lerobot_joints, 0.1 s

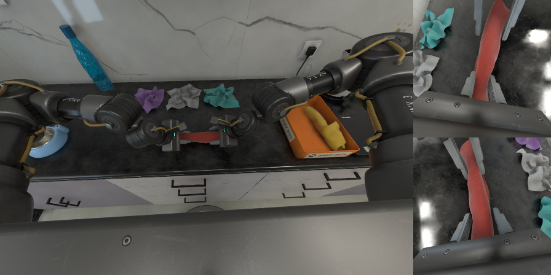R joints 96 27 -113 131 -41 -34 84, 449 -47 39, 35 50 -79, 91 0 41, 49. L joints 84 32 -97 134 -54 -41 78, 452 62 36, 43 -50 -75, -87 1 -50, 27. Torso joints 686. Base. Head -3 56. Camera 121 -4 520, 56 -3 -83, -5 -100 0
{"right_j1.pos": 96.5, "right_j2.pos": 27.2, "right_j3.pos": -112.8, "right_j4.pos": 131.4, "right_j5.pos": -40.6, "right_j6.pos": -33.9, "right_j7.pos": 83.6, "right_grip.pos": 44, "left_j1.pos": 83.6, "left_j2.pos": 32.1, "left_j3.pos": -97.3, "left_j4.pos": 133.9, "left_j5.pos": -53.8, "left_j6.pos": -41.2, "left_j7.pos": 78.2, "left_grip.pos": 25, "t1.pos": 686.0, "forward.pos": 0.0, "left.pos": 0.0, "turn_left.pos": 0.0, "pan.pos": -3.1, "tilt.pos": 56.1}

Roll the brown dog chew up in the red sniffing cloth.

{"right_j1.pos": 94.5, "right_j2.pos": 26.9, "right_j3.pos": -113.1, "right_j4.pos": 133.4, "right_j5.pos": -40.1, "right_j6.pos": -42.1, "right_j7.pos": 80.8, "right_grip.pos": 44, "left_j1.pos": 83.6, "left_j2.pos": 32.2, "left_j3.pos": -97.3, "left_j4.pos": 133.9, "left_j5.pos": -53.7, "left_j6.pos": -41.2, "left_j7.pos": 78.1, "left_grip.pos": 21, "t1.pos": 686.2, "forward.pos": 0.0, "left.pos": 0.0, "turn_left.pos": 0.0, "pan.pos": -3.1, "tilt.pos": 56.1}
